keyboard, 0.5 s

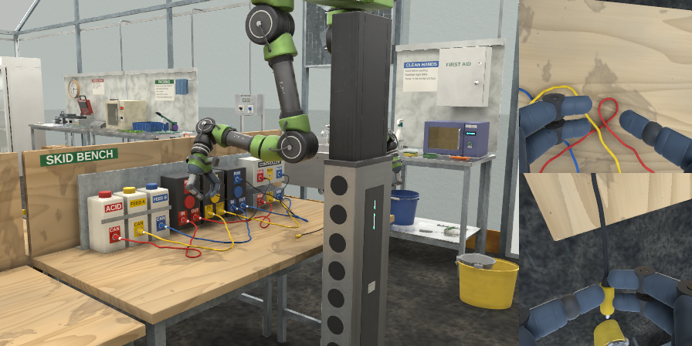R 600 429 2254, -10 98 19, -62 -20 76, 3, tips 0 -9 126, 12 11 130, -12 12 130. L -178 342 1597, 19 97 -17, -66 0 -75, 24, tips 0 21 130, 12 -20 130, -12 -20 130. Base. Camera 546, 0 16 99, 100 0 0

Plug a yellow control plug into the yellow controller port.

R> a15 r8 s2 q1 x3 L> x1
